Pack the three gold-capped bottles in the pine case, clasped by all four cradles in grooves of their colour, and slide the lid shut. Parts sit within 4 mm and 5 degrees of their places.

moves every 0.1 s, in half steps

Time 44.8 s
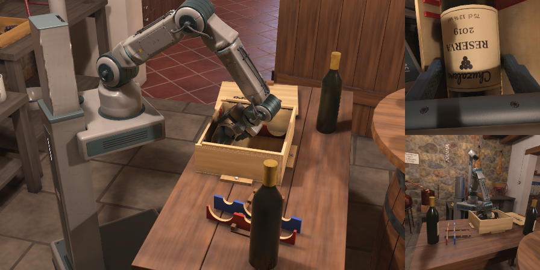C530 R519714626453567557572567481079e492606603

R521438475
R513414482
R506396492
R504384500501502498500
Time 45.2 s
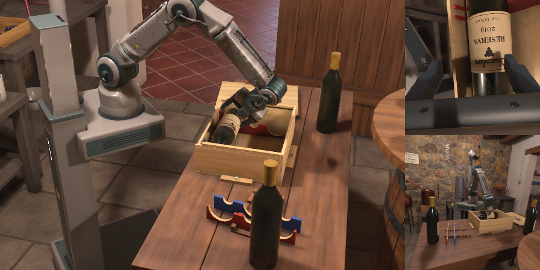C530 R522698622453567557572567481079e487599605

R508384502504504495500
R520386501508504493500
R533390501510506489507
R550396502512508486500
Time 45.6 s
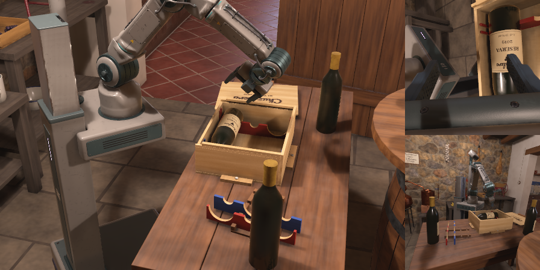C530 R527672623459567562575563481086e478590609

R566404501513510482505
R584418501517512479500
R599434502518512478506
R611450501517512475500
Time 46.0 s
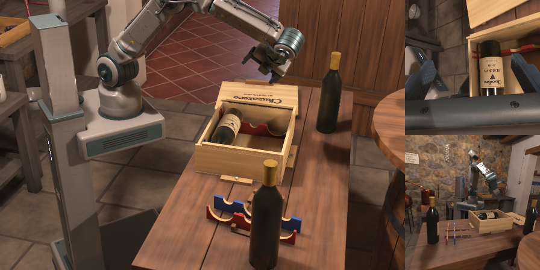C530 R544656623474565571582554481097e479591608

R617464502516512472505
R623480505517512470500
R623494507517512470506
R625510508518512469500
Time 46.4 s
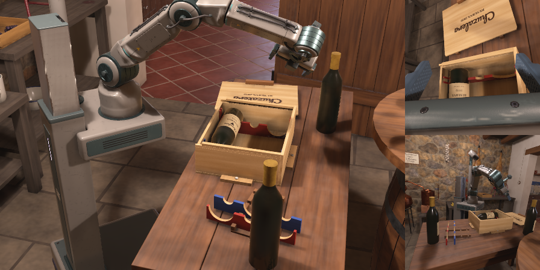C530 R568652623492560579590539479108e488601604

R622524511516512468500
R616540517514512467500
R609554523513510469500
R596570527513508469500
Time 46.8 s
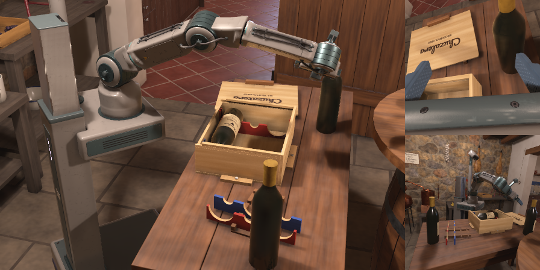C530 R590660627510552585595520477108e499617602

R583584530511508472500
R568594534510508476500
R554600535507506477500
R539602535505504480500
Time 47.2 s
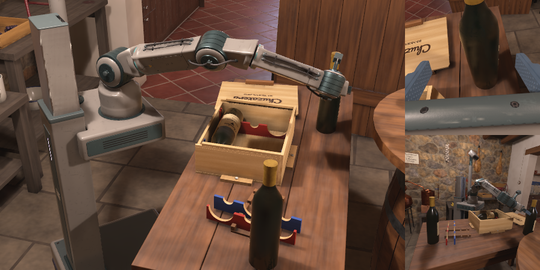C530 R603679633521544587596506474108e506632602

R527596531504504487500
R517578524504502491500
R510556516503502495500
R503528508
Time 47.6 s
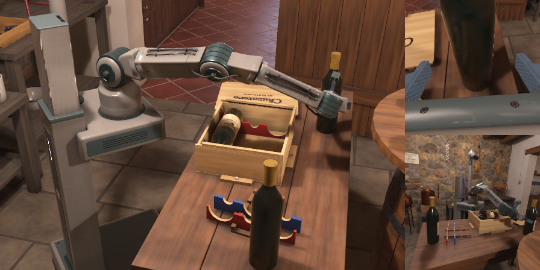C530 R606693638525541588596501473108e509641602

R501510503
hold
hold
hold
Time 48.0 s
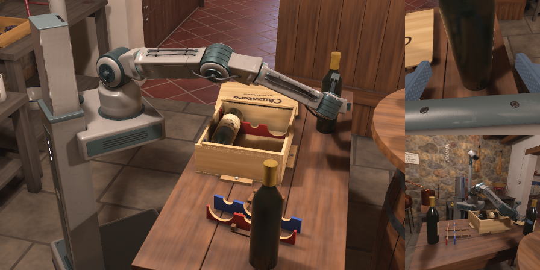C530 R606693638525541588596501473108e510642602

R504506515
R507514530498500499500
R511522546
R513522551
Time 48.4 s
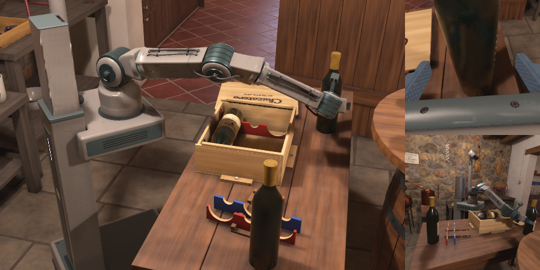C530 R608696644525541588596500473108e511643604

R514522549
R514520545
R509518536
R506514528
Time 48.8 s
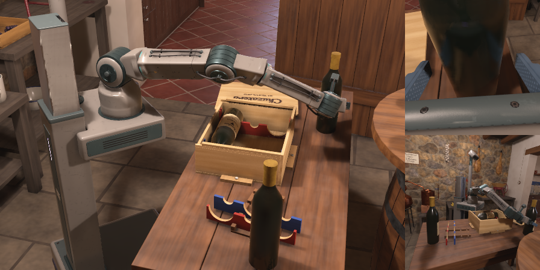C530 R610700653525541588596500473108e513645609

R503508517
R502502505
hold
R501500498500500500460
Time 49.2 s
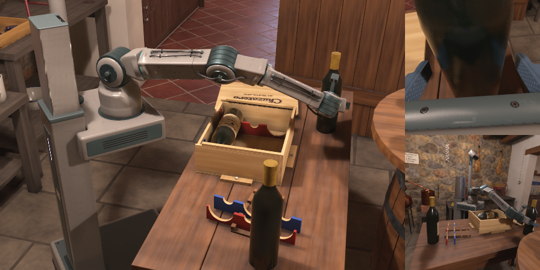C530 R611701654525541588596500473107e514646610

R500500500500500500460
R500500500500500500460
R500500500500500500490
R500500500500500500490
R500500500500500500490
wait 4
R500478500
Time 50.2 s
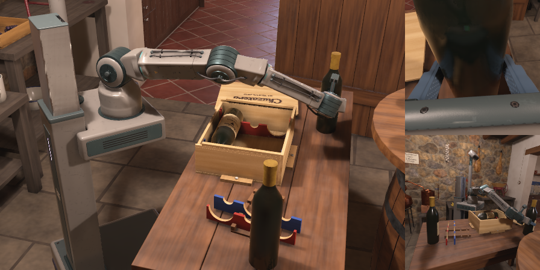C530 R611701654525541588596500473072e514646610

R499454502500502504500
R498428504505510513500
R496418507510516521500
R495420506514522527500
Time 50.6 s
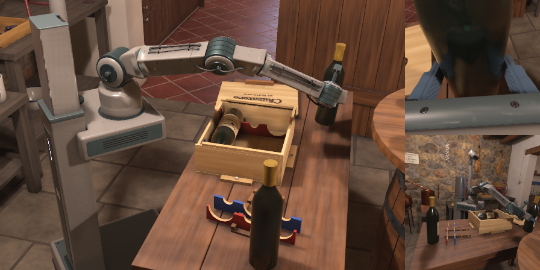C530 R611693655526542587595507468072e512638610

R494428508512522530500
R489436508512524530500
R488446507513524529500
R486452502513524529500
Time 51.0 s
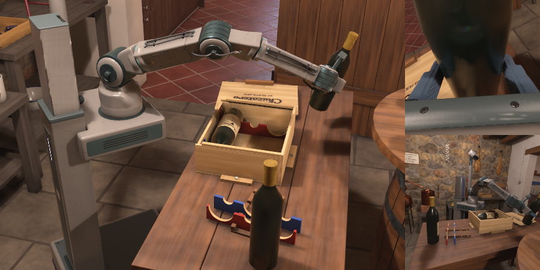C530 R609680656532542585582532453072e507625610

R485454499511524528500
R484460497510526529500
R483466494510526529500
R481468489511526528500
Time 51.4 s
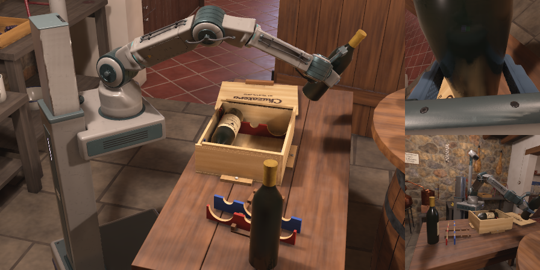C530 R607673656538543582564552443072e502615611

R478470485512526526500
R477474484510528525500
R476478481510528525500
R475482479512528526500
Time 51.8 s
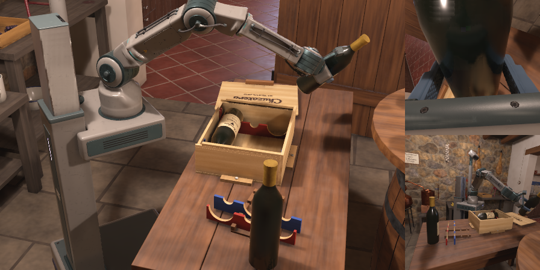C530 R603669653545546577540566437072e496605611

R473484473512528526500
R470486470512530526500
R468488469511530523500e466458515
R467490468511530523500e466460515
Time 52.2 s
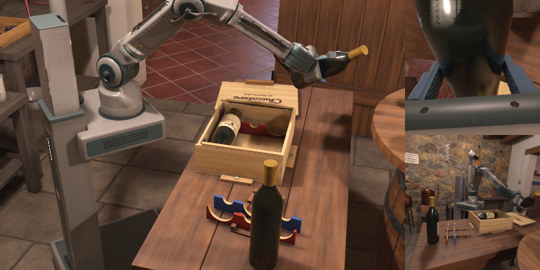C530 R597667647552549570513576437072e489597612

R468492466511530523500e466464510
R463494466512530521500e464466505
R460496463512530521500e462468504
R459498462512530521500
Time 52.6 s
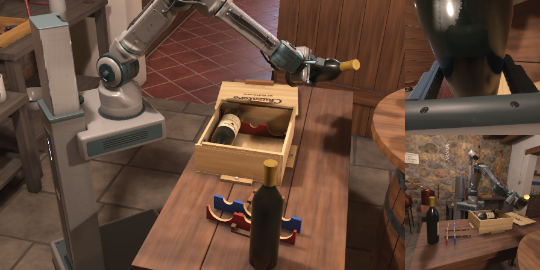C530 R590667641558553562487581443072e482590614

R459500460513532520500
R457504461514532518500
R454504462513532520500
R452506461513532520500
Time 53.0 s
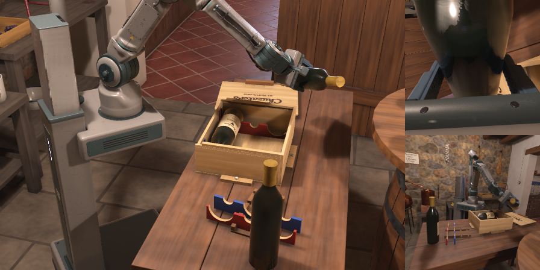C530 R582669633563557553463582456072e474584616

R453508464514534518500
R451512463514534516500
R451514463514534516500
R452516465514532516500
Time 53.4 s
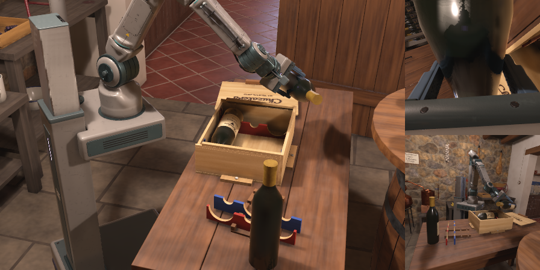C530 R573672625567560543444579476072e468580617

R453520468514534516500
R454524471514534516500
R455528473514534513500
R461532479514532513500
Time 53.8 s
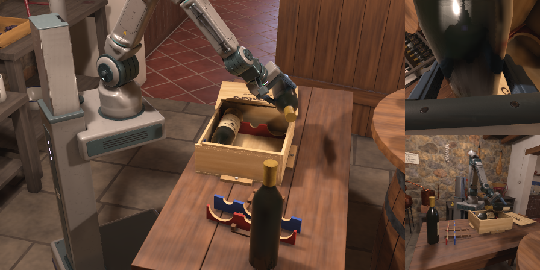C530 R565677620569564533433574496072e463578619

R469534482514530512500
R481530489511524510500
R488522492506518505500
R494510499504510502500
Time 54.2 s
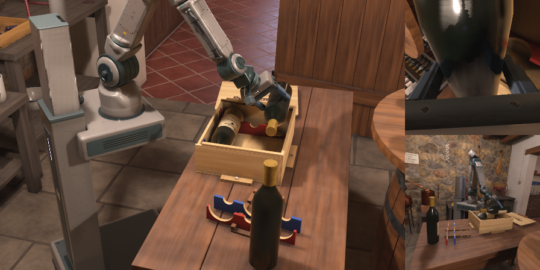C530 R560685617570568524428568517072e464578618

hold
hold
R498492499
hold
R496502500
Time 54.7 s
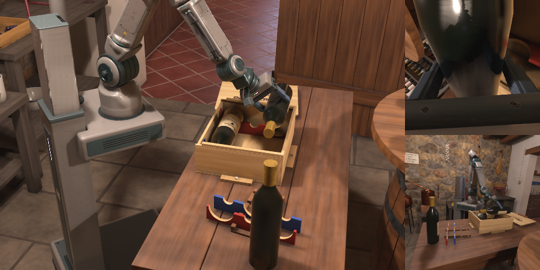C530 R560686617570568524428567519072e465578618

R493520501
R492538503
R495550502
R495556502
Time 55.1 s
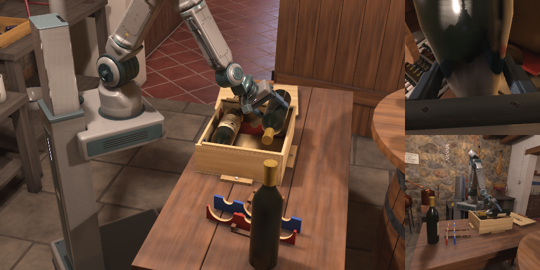C530 R559693617570568524428567519072e469581616

R496560500
R497556501e543536481
R498552499e540534482
R498542499e534530485
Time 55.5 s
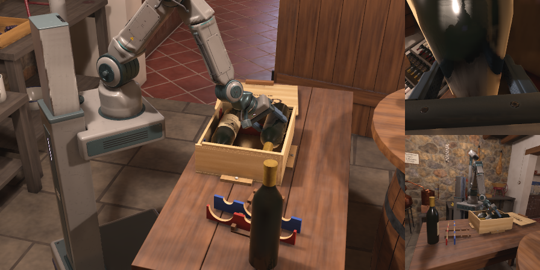C530 R559706617570568524428567519072e478588612

R498532499e526524493
R500520500e519520494
R500516500e515516496
R500514500e513514495
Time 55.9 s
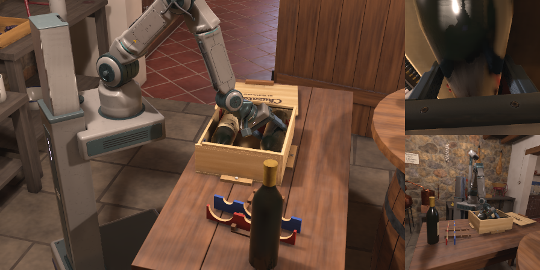C530 R560713617570568524428567519072e483593611

R498510499
R498508499
R498506499
R499504502
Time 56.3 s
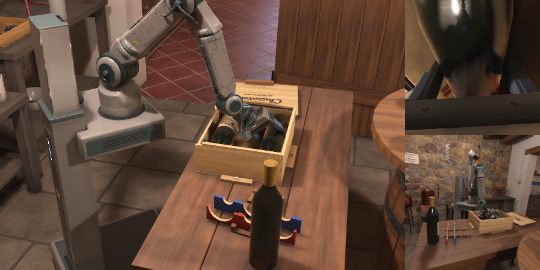C530 R560716617570568524428567519072e486595610

R498502499
hold
hold
R498496499500500500500
hold
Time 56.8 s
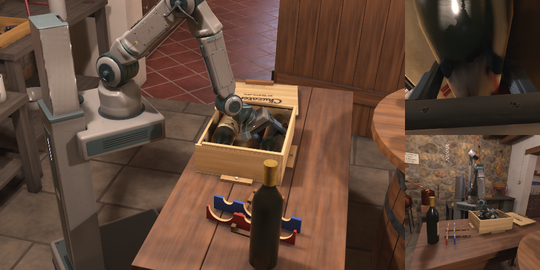C530 R560716617570567524429568519072e486595611

hold
hold
R498494499
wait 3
R500500500500500500510
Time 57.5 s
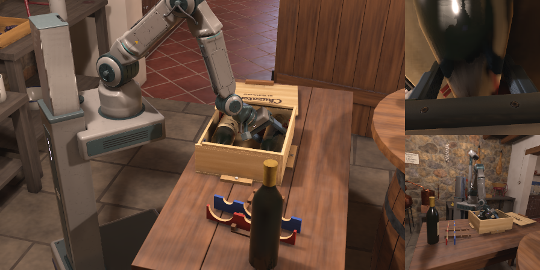C530 R560716617570567524429567519075e486595611

R500500500500500500507
R497502501
hold
hold
hold
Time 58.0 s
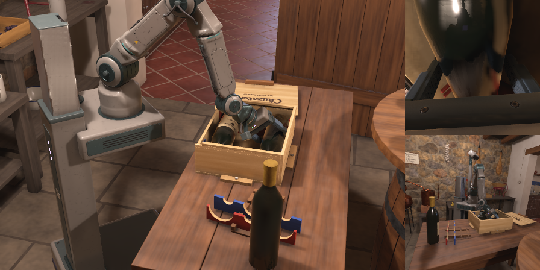C530 R560716617570567524429567519079e486595611

R496498498
R487490496
R474476489
R468454489
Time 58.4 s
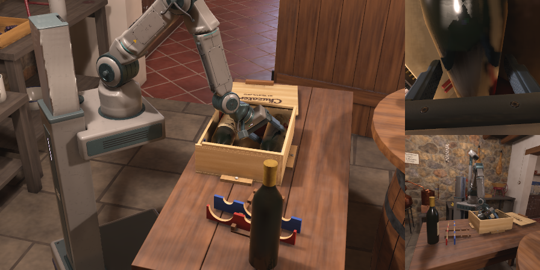C530 R556713616570567524429567519079e483593611

R468434489
R478410494
R490392497502500501500
R497382496506504501500
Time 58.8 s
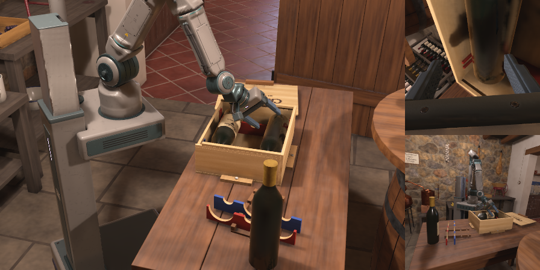C530 R552694614570567524429567520079e469581615

R496382489511510501500
R491386473515516501500
R485392457520520501506
R477404438524522501500
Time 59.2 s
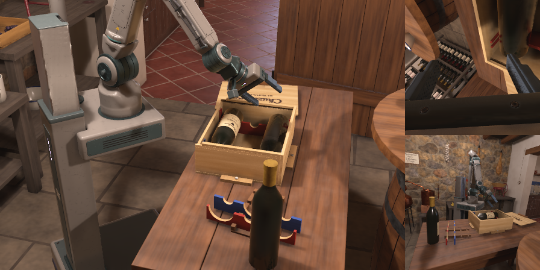C530 R550671608572565523431564535085e453572623

R471416423527526500504
R466432410530528499500
R464444402529528496504
R463458395529528494500
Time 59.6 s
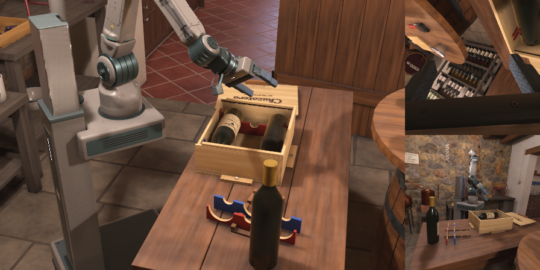C530 R543658590577560521441556559093e445570624

R463468390528528494504
R462480388529528492500e495508460
R463486386527528491503e499512453
R463494386528528489500e502516445
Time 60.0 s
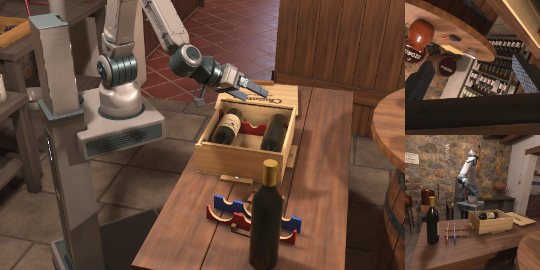C530 R536654570583552517455546577100e444571617

R464500387526528488504
R464508387524528487500
R463514384522528486503
R465520385522526486500
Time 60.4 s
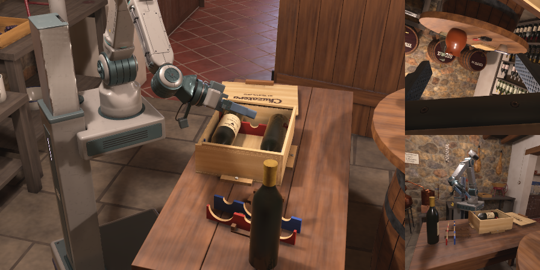C530 R528656544591542507477533592107e446576605

R467526386521526484500
R471534388520526483500
R472540388520526483500
R473546391520526483500
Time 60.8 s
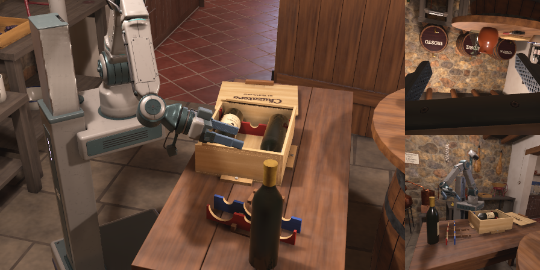C530 R522663522595531497497520598107e447585589

R477552393518526482500
R481560399515526483500
R485568404513524482500
R490578411513524482500
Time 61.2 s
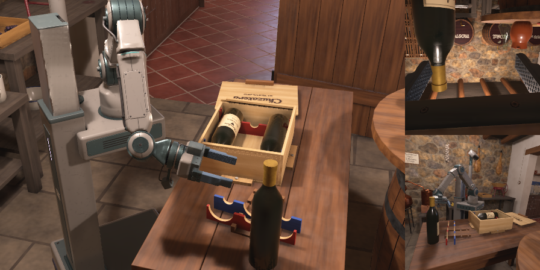C530 R518675501597520483515509598107e447599574

R498586419512522484500
R509590437509518487500
R514590453505512489500
R517576470504508493500
